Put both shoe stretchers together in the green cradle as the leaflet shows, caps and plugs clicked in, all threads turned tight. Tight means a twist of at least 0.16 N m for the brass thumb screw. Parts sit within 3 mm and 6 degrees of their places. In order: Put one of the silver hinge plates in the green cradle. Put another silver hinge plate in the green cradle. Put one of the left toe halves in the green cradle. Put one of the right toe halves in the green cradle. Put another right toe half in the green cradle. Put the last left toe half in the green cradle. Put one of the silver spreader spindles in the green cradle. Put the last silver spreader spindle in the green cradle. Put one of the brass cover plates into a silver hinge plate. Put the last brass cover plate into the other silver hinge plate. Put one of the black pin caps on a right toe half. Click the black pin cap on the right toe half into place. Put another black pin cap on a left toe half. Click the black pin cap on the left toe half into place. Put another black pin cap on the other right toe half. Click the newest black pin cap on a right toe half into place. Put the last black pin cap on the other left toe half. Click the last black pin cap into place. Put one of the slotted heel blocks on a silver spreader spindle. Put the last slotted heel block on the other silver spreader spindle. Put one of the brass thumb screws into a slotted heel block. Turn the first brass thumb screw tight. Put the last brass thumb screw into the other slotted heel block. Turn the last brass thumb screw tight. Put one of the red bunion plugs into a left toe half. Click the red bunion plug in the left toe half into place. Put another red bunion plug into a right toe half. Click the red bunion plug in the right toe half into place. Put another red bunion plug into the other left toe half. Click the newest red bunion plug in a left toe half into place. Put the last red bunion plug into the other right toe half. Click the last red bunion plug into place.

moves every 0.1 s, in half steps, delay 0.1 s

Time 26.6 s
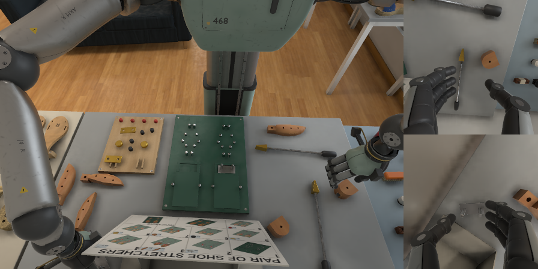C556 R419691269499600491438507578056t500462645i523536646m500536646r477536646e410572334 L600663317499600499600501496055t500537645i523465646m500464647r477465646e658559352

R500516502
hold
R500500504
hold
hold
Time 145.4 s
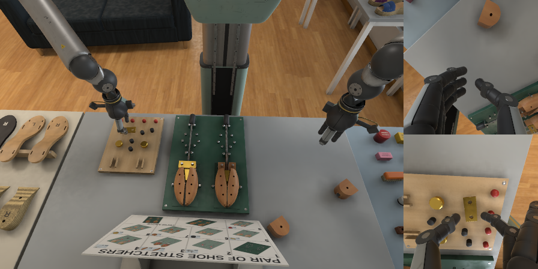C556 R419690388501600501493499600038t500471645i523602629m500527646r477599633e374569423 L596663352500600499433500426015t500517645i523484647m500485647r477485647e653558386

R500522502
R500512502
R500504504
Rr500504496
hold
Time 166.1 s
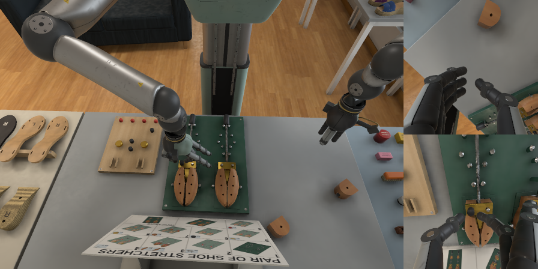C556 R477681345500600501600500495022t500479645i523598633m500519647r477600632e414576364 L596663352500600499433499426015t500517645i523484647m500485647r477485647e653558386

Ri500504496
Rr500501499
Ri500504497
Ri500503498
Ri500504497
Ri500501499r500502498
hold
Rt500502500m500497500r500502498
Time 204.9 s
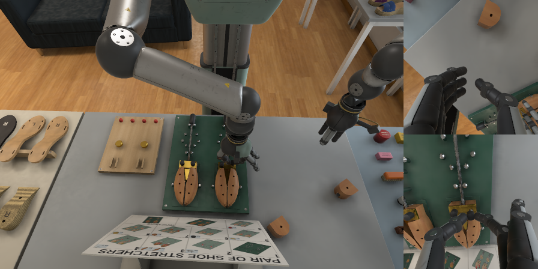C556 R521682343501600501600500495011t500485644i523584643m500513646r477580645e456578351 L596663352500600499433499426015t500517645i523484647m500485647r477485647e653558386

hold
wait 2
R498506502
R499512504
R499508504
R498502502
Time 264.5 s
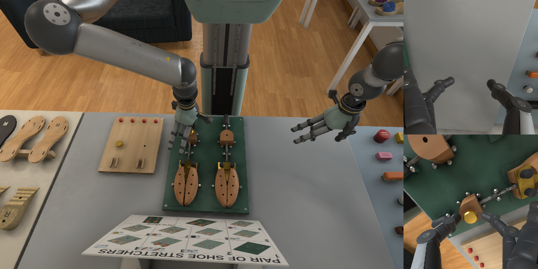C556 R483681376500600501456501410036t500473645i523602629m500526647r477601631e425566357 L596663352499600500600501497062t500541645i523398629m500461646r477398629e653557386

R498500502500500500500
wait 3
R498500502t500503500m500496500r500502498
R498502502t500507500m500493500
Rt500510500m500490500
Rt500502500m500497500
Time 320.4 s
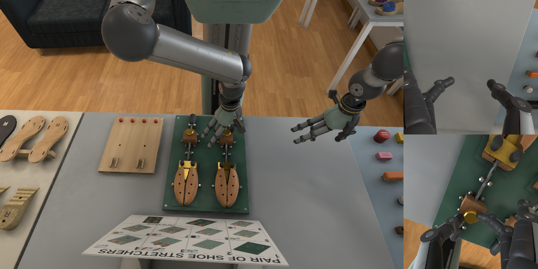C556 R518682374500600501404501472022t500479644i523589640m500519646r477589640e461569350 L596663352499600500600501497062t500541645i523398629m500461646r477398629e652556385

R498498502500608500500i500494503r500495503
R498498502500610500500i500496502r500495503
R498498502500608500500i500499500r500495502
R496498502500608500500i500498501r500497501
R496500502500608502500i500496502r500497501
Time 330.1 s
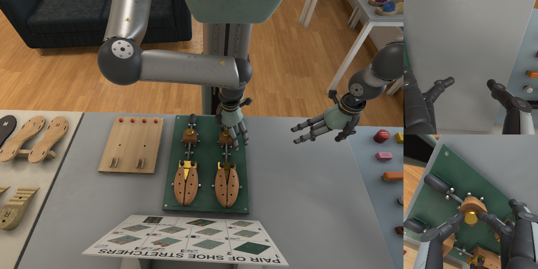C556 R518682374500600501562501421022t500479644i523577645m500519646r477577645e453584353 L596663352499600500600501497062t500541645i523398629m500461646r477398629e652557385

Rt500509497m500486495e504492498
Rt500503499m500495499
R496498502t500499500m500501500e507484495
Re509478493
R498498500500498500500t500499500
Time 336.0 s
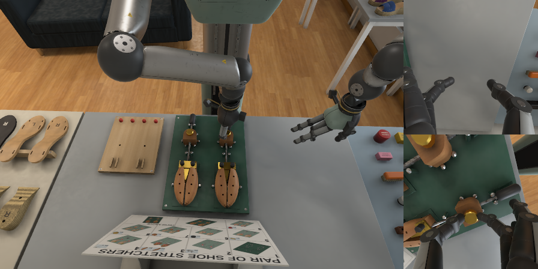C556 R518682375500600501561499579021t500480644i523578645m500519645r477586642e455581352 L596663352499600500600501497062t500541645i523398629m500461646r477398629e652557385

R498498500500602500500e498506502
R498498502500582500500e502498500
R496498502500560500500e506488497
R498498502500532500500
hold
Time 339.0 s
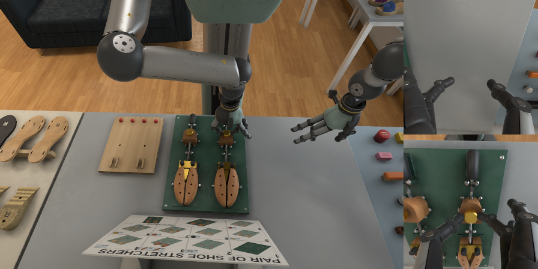C556 R518682374500600501600500504024t500478645i523576645m500520646r477582644e455581352 L596663352499600500600501497062t500541645i523398629m500461646r477398629e652557385

Rt500500499m500500499r500505497
R498498502t500499499r500503498
Rt500497500i500502499m500502500r500505497
Rt500497500m500503500
hold
Ri500507497r500507495
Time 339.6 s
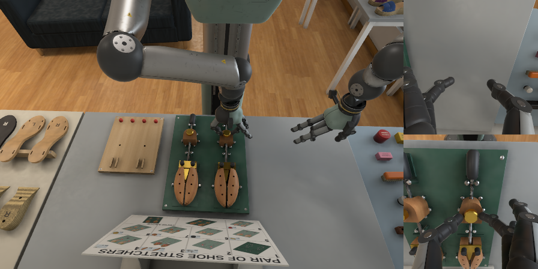C556 R517682374500600501600500504030t500476644i523578644m500523646r477585643e455580352 L596663352499600500600501497062t500541645i523398629m500461646r477398629e652557385

Rt500498501i500515492m500501501r500507495
Rt500498501i500513493m500502501r500506496
Rt500491503i500509494m500508503r500506496
Rt500476505i500507495m500523504r500511492
Rt500461503i500509493m500537502r500507495
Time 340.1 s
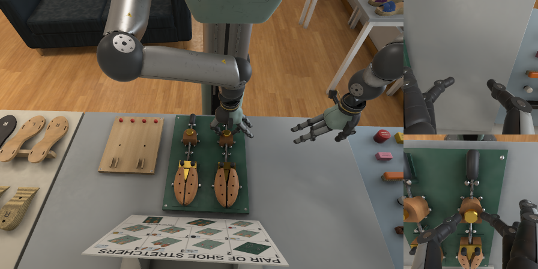C556 R517682374500600501600500504041t500470646i523593637m500529648r477591639e455580352 L596663352499600500600501497062t500541645i523398629m500461646r477398629e652557385

Rt500461499i500509493m500540498r500510491
Rt500468495m500529496
Rr500506494
Rr500506494
hold
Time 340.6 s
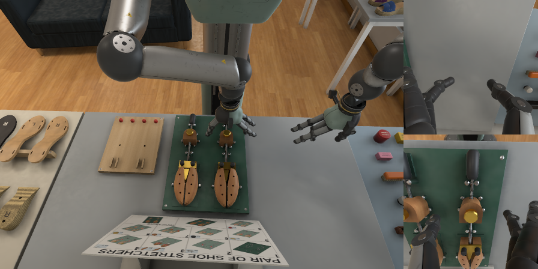C556 R517682374500600501600500504126t500427646i523602630m500573647r477598633e455580352 L596663352499600500600501497062t500541645i523398629m500461646r477398629e652557385

R498496502t500500499m500499500r500504496
R498482502t500505500m500495500
R494464503t500508500m500492500e503460492
R466454504500494500500t500510500m500490500e483436490
R434456504500488500500t500511500m500490500e445442497
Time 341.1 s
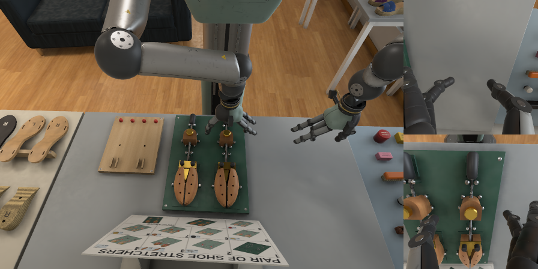C556 R516677374500600501600500504118t500431645i523602629m500567647r477598633e453573350 L596663352499600500600501497062t500541645i523398629m500461646r477398629e652557385

R402470504500482500500t500509500m500489500
R380490505500478500500t500507499m500490499
R370500504500478500500t500506499m500490499
R370500504500476500500t500506500m500490500e360494558
R370500506500476500500t500507500m500489497e360488574
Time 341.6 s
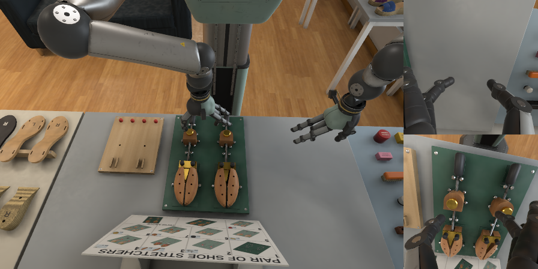C556 R487672375500600501597499523091t500443645i523602629m500551646r477598633e420566360 L595663352499600500600501497062t500541645i523398629m500461646r477398629e652557385

R372500508500476502500t500508500m500488493
R368500508498476502500t500509500m500488488
R370498510498476500500t500509498m500490487
R374500522500476500500t500509495m500490491
R378500537500474502500t500509492m500490495
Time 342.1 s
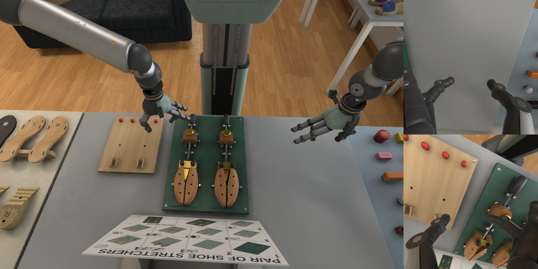C556 R452672378501600500589499545062t500453644i523602629m500533633r477598633e385562392 L596663352499600500600501497062t500541645i523398629m500461646r477398629e653557386

R386500558500474502500t500509489m500490498
R404502572500476502500t500509488m500494500
R421518576500480502500t500509491m500495500
R440536570500482500500t500508495
R456556552500488502500t500507498
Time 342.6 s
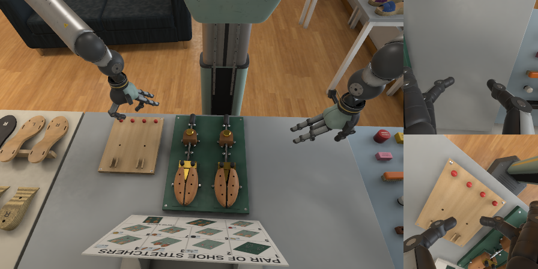C556 R426675395502600500578499563036t500468630i523602629m500522631r477598633e373565435 L595663353499600500600501497062t500541645i523398629m500461646r477398629e652557385

R475564527500494502500t500506500
R489556511
R499540504500498500500t500504500i500499501m500497499r500504497e504510479
R500522502t500500501i500501500m500501500r500505496e503508492
Rt500502500m500501500
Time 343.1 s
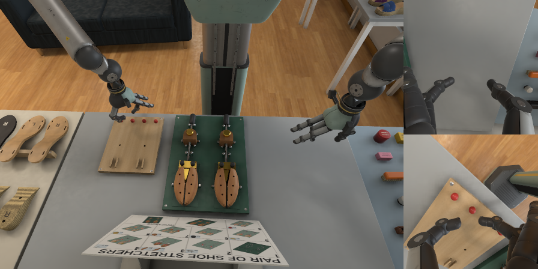C556 R421689400501600501574499567027t500475629i523602630m500520630r477599632e373567432 L595663352499600500600501497062t500541645i523398629m500461646r477398629e652557385

Rt500502500
R502498500498500500500
hold
hold
hold
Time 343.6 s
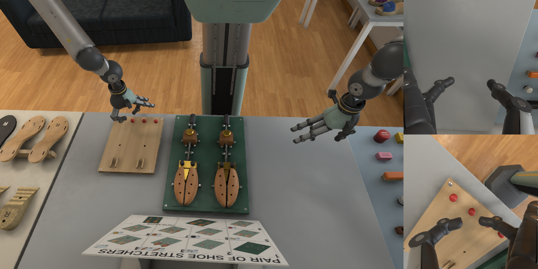C556 R421689400501600500574499567026t500477629i523602630m500521630r477602630e373567432 L595663352499600500600501497062t500541645i523398629m500461646r477398629e652557385

hold
hold
hold
hold
R502498502
R504498501
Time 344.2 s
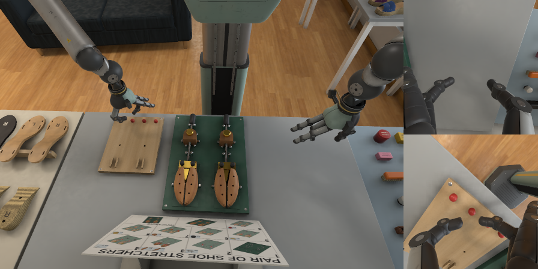C556 R421689400501600500574499567026t500477629i523602630m500521630r477602630e373567432 L595663353499600500600501497062t500541645i523398629m500461646r477398629e652557385

hold
hold
hold
R500510502
R502522504
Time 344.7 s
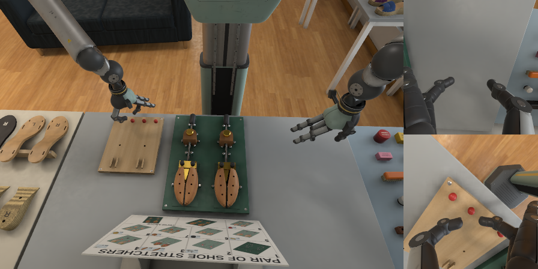C556 R422690400501600500574499567026t500477629i523602630m500521630r477602630e373568431 L595663353499600500600501497062t500541645i523398629m500461646r477398629e652557385

R502530504
R502530502
R502526502
R500520502
R500512502
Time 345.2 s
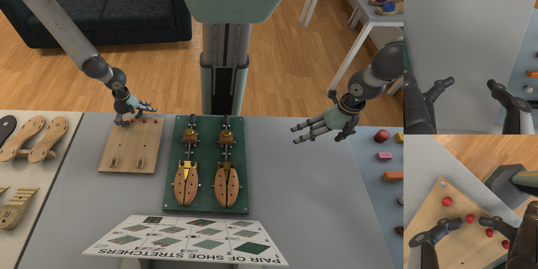C556 R422698400501600500574499567026t500477629i523602630m500521630r477602630e374571426 L595663352499600500600501497062t500541645i523398629m500461646r477398629e652557385

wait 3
Rt500500501m500500502
hold
hold
R499502504t500503501m500498501
R499500504t500505501m500496501
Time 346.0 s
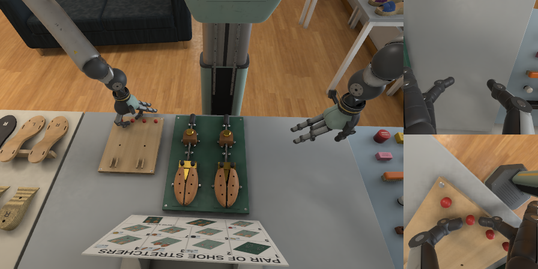C556 R422698400501600500574499567025t500477628i523602630m500520630r477602630e374571426 L596663353499600500600501497062t500541645i523398629m500461646r477398629e652557385

hold
R499500504t500504500m500495500
Rt500503500m500495500
Rt500503500m500495500
Rt500503500m500495500
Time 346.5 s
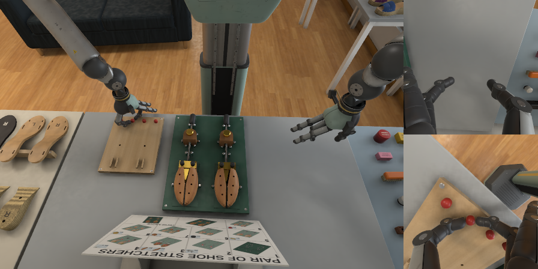C556 R422697400501600500574499567014t500483629i523602630m500514630r477602630e374571427 L595663352499600500600501497062t500541645i523398629m500461646r477398629e652557385

Rt500499499m500499499
Rt500501499i500498501m500496498r500499501
Rt500501498i500495504r500495504
Rt500503499i500494505m500495498r500493506
R500498502i500496503r500493506
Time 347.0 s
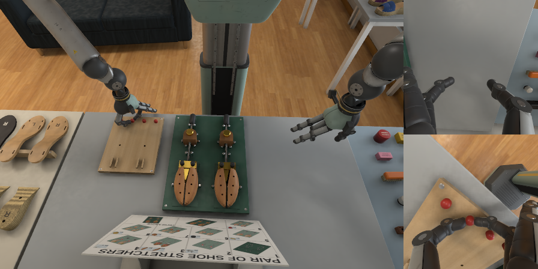C556 R422698400501600500574499567012t500483628i523595636m500513630r477598634e374571427 L595663352499600500600501497062t500541645i523398629m500461646r477398629e652557385

R500484502i500498502r500494505
R500466500t500503499i500499501
R502450500
R504442500
R511436493
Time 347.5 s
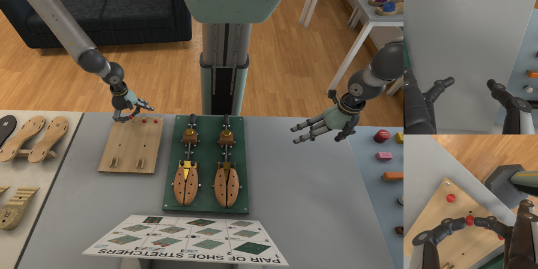C556 R422688400501600500574499567012t500483629i523592638m500512630r477591639e373567433 L595663352499600500600501497062t500541645i523398629m500461646r477398629e652557385

R522434481500498500500
R540438461500494500500
R557452443500490500500
R576472426502488500500
R586488415502486502500
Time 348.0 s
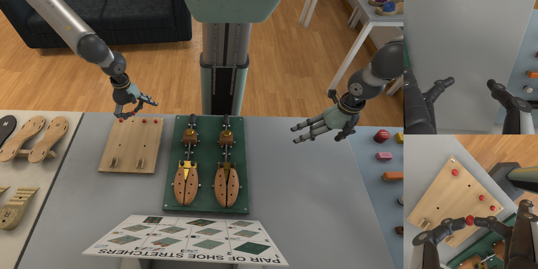C556 R434674388501600500570499572012t500483629i523592638m500512630r477590639e375568418 L595663353499600500600501497062t500541645i523398629m500461646r477398629e652557385

R592496412500484502500
R594498412500484500500
R592498416500486500500
R590498416498486500500
R590498414498484498500
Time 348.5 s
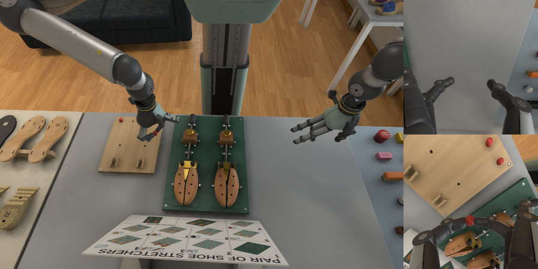C556 R459674363500600501558499581012t500483629i523592638m500512630r477590639e394574381 L596663352499600500600501497062t500541645i523398629m500461646r477398629e652557385

R590498412500484498500e591486408
R590498412500484500500e602476411
R588498413498486500500e602488427
R578510426500488500500
R559522442500490500500
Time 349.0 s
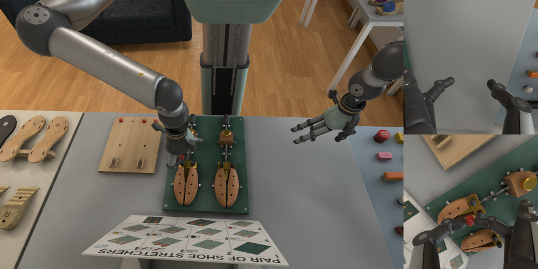C556 R483675339500600501547499588012t500483629i523592638m500512630r477590639e420572360 L596663352499600500600501497062t500541645i523398629m500461646r477398629e652557385

R534528468498494498500
R511530489
R498520500
hold
hold
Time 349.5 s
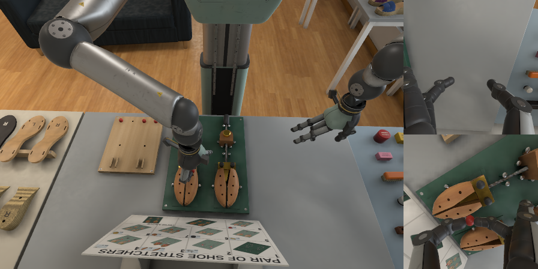C556 R487681334501600501544499590012t500483629i523592638m500512630r477590639e426576358 L596663352499600500600501497062t500541645i523398629m500461646r477398629e653557386

hold
hold
hold
hold
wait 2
R496498502
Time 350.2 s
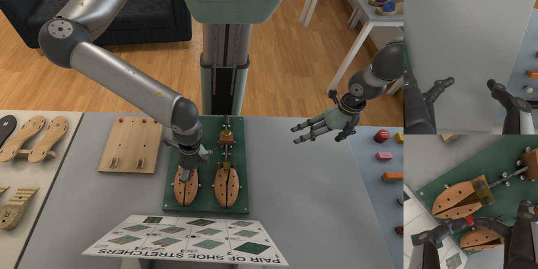C556 R487680334501600500544499590012t500483629i523592638m500512630r477590639e426576358 L596663352499600500600501497062t500541645i523398629m500461646r477398629e653557386

hold
R496498502
hold
hold
R498508502
R498518502
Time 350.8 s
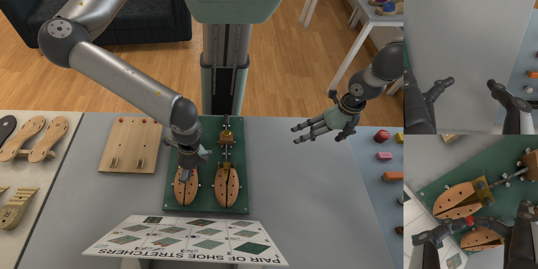C556 R487681334501600500544499590012t500483629i523592638m500512630r477590639e426576358 L596663352499600500600501497062t500541645i523398629m500461646r477398629e653557386

R498520502
R498516502
R500510502500498500500
hold
R498498502500500500500
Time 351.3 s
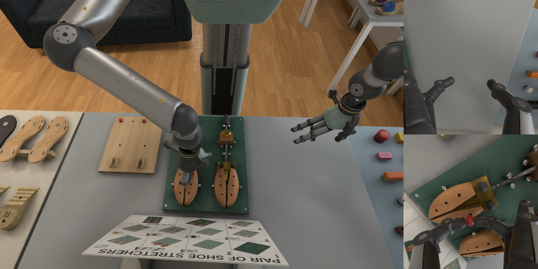C556 R487685334501600501544499590012t500483629i523592638m500512630r477590639e427578358 L596663352499600500600501497062t500541645i523398629m500461646r477398629e653557386

hold
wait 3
R498504502
R498508502
R498510502
R500508502
